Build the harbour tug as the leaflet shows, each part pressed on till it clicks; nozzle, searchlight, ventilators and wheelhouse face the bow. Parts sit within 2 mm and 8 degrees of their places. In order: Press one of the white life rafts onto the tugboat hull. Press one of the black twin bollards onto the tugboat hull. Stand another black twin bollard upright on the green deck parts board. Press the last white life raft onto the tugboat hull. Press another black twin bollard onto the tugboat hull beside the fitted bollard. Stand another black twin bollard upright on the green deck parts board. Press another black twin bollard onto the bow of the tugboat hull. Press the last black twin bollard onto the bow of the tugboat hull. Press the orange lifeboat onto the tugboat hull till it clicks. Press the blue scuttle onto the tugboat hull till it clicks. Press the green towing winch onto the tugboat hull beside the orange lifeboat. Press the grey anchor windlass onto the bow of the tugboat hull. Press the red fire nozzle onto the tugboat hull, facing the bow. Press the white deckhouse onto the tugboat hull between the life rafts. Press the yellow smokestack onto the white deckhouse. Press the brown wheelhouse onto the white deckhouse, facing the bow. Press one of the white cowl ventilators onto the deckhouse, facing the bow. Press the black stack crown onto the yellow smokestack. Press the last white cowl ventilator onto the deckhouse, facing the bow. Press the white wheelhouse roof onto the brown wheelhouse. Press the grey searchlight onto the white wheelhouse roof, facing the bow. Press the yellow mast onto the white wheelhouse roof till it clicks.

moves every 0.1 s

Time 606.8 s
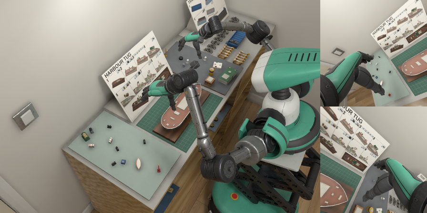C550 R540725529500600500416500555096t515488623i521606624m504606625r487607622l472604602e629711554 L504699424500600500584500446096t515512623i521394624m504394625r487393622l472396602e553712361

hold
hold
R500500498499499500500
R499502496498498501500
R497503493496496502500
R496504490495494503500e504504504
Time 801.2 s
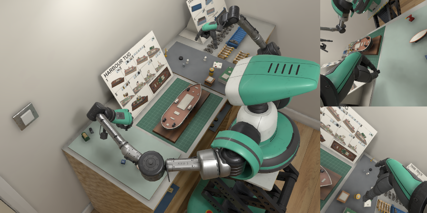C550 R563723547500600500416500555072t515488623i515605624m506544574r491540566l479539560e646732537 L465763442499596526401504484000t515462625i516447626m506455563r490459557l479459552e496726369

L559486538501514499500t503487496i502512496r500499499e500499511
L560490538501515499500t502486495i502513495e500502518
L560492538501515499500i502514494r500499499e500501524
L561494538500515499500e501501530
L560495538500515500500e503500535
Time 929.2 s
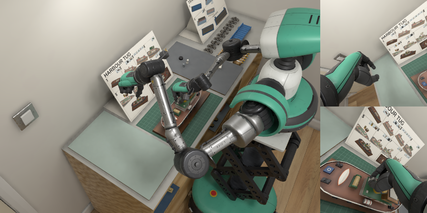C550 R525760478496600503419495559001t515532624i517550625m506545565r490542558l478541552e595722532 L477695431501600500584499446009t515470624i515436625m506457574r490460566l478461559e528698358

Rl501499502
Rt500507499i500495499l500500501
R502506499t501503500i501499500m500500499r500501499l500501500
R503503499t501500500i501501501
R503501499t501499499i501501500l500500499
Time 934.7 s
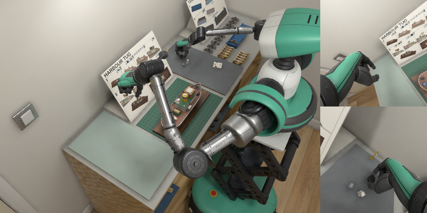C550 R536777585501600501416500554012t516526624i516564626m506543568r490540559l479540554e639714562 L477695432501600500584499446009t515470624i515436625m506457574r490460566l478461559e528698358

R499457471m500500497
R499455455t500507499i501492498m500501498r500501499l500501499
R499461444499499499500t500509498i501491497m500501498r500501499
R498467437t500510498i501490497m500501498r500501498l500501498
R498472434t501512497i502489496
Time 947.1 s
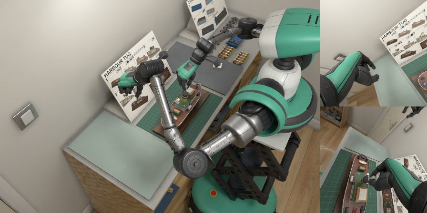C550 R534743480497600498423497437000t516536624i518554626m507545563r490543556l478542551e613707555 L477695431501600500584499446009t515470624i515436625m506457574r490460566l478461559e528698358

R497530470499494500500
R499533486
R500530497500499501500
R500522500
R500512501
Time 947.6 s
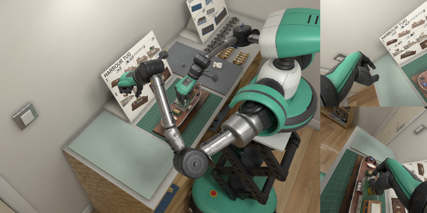C550 R533757472497600498426497432000t516536624i518554626m507545563r490543556l478542551e609715550 L477695432501600500584499446009t515470624i515436625m506457574r490460566l478461559e528698358

hold
R500500500
hold
R500500500
R501501502498501502500
R501502502497502504500
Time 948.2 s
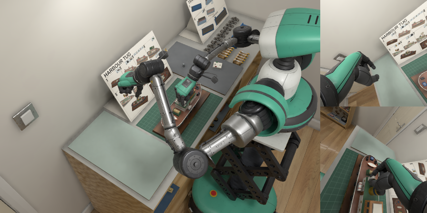C550 R533758472497600498426496433000t516536624i518554626m507545563r490543556l478542551e611716551 L477695431501600500584499446009t515470624i515436625m506457574r490460566l478461559e528698358

R501502502498502504500
R501503500
R501505500
R500505500
R500505500
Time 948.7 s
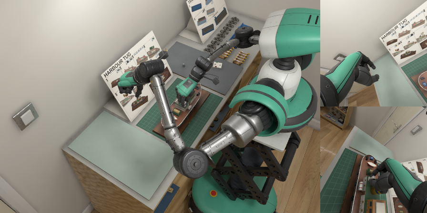C550 R533760472492600495425491434000t516536624i518554626m507545563r490543556l478542551e613717551 L477695431501600500584499446009t515470624i515436625m506457574r490460566l478461559e528698358

R500508500
R500510500
R500512501
hold
Rt501510497i501489496
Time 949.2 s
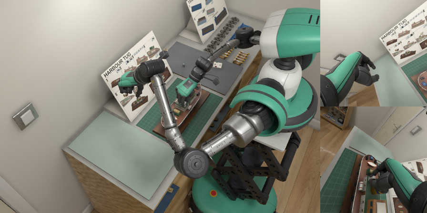C550 R533760472491600495425490434000t515536623i518554625m507545563r490543556l478542551e613718551 L477695431501600500584499446009t515470624i515436625m506457574r490460566l478461559e528698358

R500511500t500506499i500493498m500500501r500500501l501500501
Rm500500503r500499502l501499502
Rt501504499i500495498m500500502
R500508501t501502499i501498499m500500499r500500499l499500500
R501504502t501500500i501501500l500500499
R501502502t501499500i501501500
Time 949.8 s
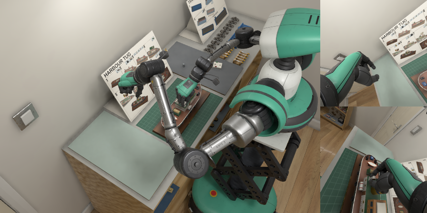C550 R533760472492600495425491434000t515535623i517555626m507545564r490542557l478541552e613718551 L477695431501600500584499446009t515470624i515436625m506457574r490460566l478461559e528698358

R501500501t500498500i500502500l500501499
R501499501t500497500i500502500
R501497501t500493501i499507500m500500502r500500501l500500501
R501489501t500492500i498511499m500499505r500500503l501498503
R500479500t500495500m500500506r500499503l501497504e497488503
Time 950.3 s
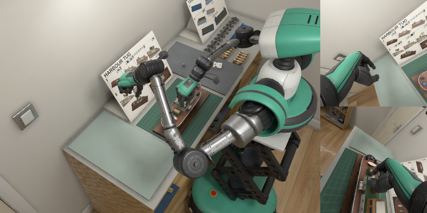C550 R534760472493600496425491434007t515530624i517560626m507544564r490542557l478541552e613717552 L477695431501600500584499446009t515470624i515436625m506457574r490460566l478461559e528698358

R501463501500502500500t500498500i498505500m499500506r500498507l500499504e495481505
R502449504500505499500m499500506l500500503
R506441513499510499500m500500502r500499505l501500502
R509439523499514499500i500499500m500500502l501500502
R514443534499517499500m500500502
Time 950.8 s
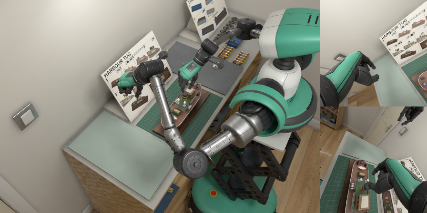C550 R535737476492600496419491442014t515527624i515568626m506544572r490540565l479539557e613706556 L477695431501600500584499446009t515470624i515436625m506457574r490460566l478461559e528698358

R517448542500518498500i500499500r500500501l500500502
R519454549500519498500e532474518
R520459553499520498500e538476517
R521465557499521498500
R522470559500521497500
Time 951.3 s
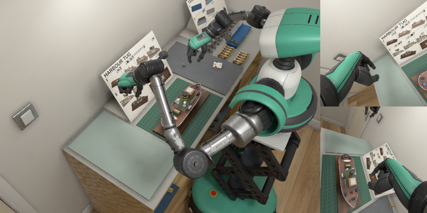C550 R545711502493600497403492476013t515527624i515567626m506544574r490540566l478539559e630694564 L477695431501600500584499446009t515470624i515436625m506457574r490460566l478461559e528698358

R523474561500522497500
R523477562500522497500
R523480564500522497500
R523482564500521497500
R523485565500521497500
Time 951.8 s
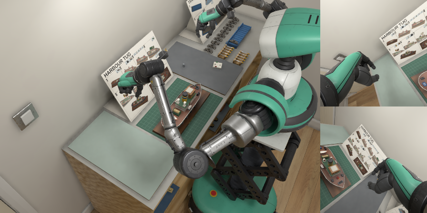C550 R556699534496600498401496514013t515527624i515567626m506544574r490540566l478539559e651689566 L477695431501600500584499446009t515470624i515436625m506457574r490460566l478461559e528698358

R524487566501520497500e533493497
R524490566501520498500e529492495
R524492565501519498500
R522496560501516498500
R519500553501513498500
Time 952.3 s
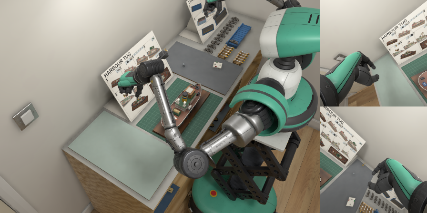C550 R569694567499600500411500545013t515527624i515567626m506544574r490540566l478539559e665686564 L477695431501600500584499446009t515470624i515436625m506457574r490460566l478461559e528697358

R514505541501510498500
R510508528500507499500
R505506514
R502501505501501500500
hold
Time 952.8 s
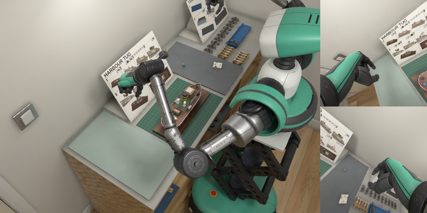C550 R573697580501600500416501554013t515527624i515567626m506544574r490540566l478539559e669686563 L477695431501600500584499446009t515470624i515436625m506457574r490460566l478461559e528697358

hold
hold
hold
R500509500500498500500t500494501i500506500
R501520499500495500500t500488501i500511500
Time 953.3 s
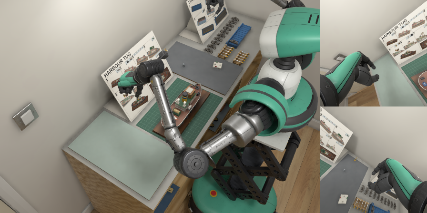C550 R573698579501600500416501554015t515526624i515568626m506544574r490540566l478539559e669687563 L477695431501600500584499446009t515470624i515436625m506457574r490460566l478461559e528697358

R504534498500485500500t500483500i500516500
R507542497500476500500i500513500
R510545495500470500500
R512544494499469501500
R513542494499468501500
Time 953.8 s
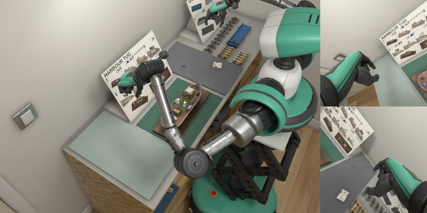C550 R577718577502600500401502516040t515509624i515585626m506544574r490540566l478539559e680686559 L477695431501600500584499446009t515470624i515436625m506457574r490460566l478461559e528698358

R513540494500468500500
R513538494500468500500
R512538494500469500500
R512538494500468500500
R512538493500468500500
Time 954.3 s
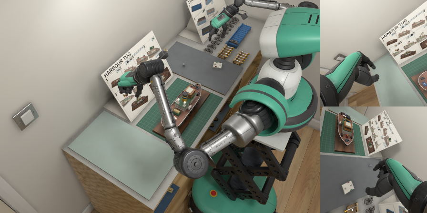C550 R583738574502600501408502461040t515509624i515585626m506544574r490540566l478539559e682687558 L477695431501600500584499446009t515470624i515436625m506457574r490460566l478461559e528698358

R511539494500468500500
R510540494500468500500
R509541495500468500500
R508542496500468500500
R507544496500469499500e475517508
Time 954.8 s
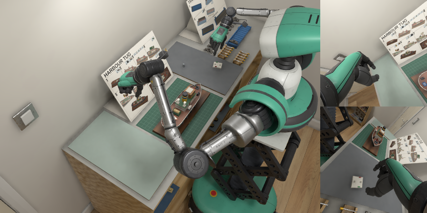C550 R589759571501600500444501417040t515509624i515585626m506544574r490540566l478539559e673695561 L477695431501600500584499446009t515470624i515436625m506457574r490460566l478461559e528697358

R505544497500472499500
R502536499500479500500
R501526499500487500500
R501513500501494500500
hold
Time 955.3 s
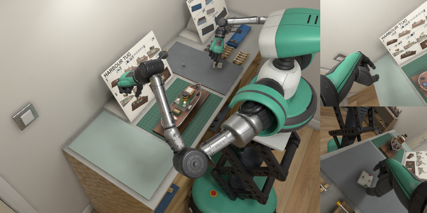C550 R590775570502600500473500404040t515509624i515585626m506544574r490540566l478539559e664701564 L477695432501600500584499446009t515470624i515436625m506457574r490460566l478461559e528698358

R500500500
hold
hold
hold
R500503501t500506500i500496500
R500508501
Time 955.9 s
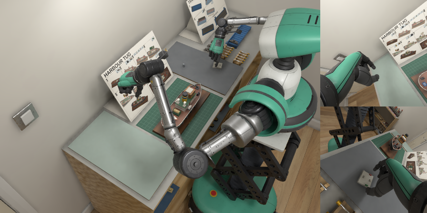C550 R590775570502600501473501404039t515510624i515584626m506544574r490540566l478539559e664701563 L477695431501600500584499446009t515470624i515436625m506457574r490460566l478461559e528698358

R500512501i500496500
R500513500499500500500t500504500i499496500
R500510500t500503500i499495500
R500507500t500503500i500495500
Rt500503500i500494500
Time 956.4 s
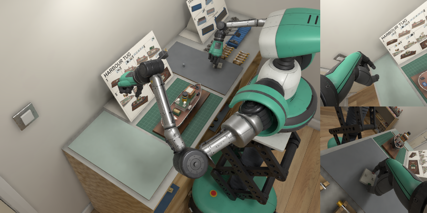C550 R590780571502600500473500404029t515516624i515578626m506544574r490540566l478539559e662704563 L477695432501600500584499446009t515470624i515436625m506457574r490460566l478461559e528698358

Rt500504500i500494500
Rt501502500i501495499
Rt501511499i502488498m500500498r500500498l500500499
Rt502519496i503481495m500500497r500500497l501500497
Rt501522495i502480495m500500497
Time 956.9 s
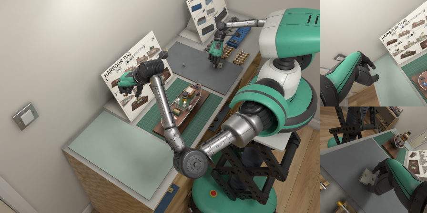C550 R590781571501600500473500404026t515518624i516574625m506544573r490540565l478539559e662704563 L477695431501600500584499446009t515470624i515436625m506457574r490460566l478461559e528698358

Rt502523495i502478495m500500497r500500497
Rm500500497r500500497l501500498
R500499500m500500497l500500498
R500491499m500500497r500500497l500500498
R499481498500503500500m500500497l500500498
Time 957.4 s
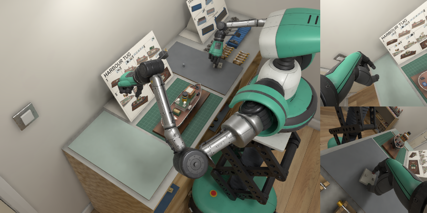C550 R590780570502600500473500404025t515519624i515574625m506544568r490540561l479539554e662703563 L477695431501600500584499446009t515470624i515436625m506457574r490460566l478461559e528698358

R494467492500510500500m500500497r500501497l500501498
R489457484500519500500
R481455475500525500500m500501497r500501498l500501498
R473458469500529501500
R467466466500530501500
